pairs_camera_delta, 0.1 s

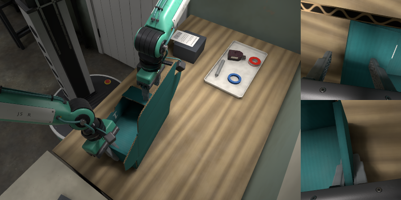R -112 183 732, 40 70 60, -47 72 -52, 9. L 5 -35 777, 2 60 80, -47 71 -52, 69. Base. Camera 1502, -1 -59 -81

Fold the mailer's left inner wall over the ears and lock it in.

R: position x=+0 y=+2 z=+7 rotation rx=-0.3 ry=+1.1 rz=-0.8 grip=-9 | L: position x=-2 y=+13 z=+13 rotation rx=-2.4 ry=+3.6 rz=-2.6 grip=+4 | base forward=+0 left=+0 turn_left=+0.0
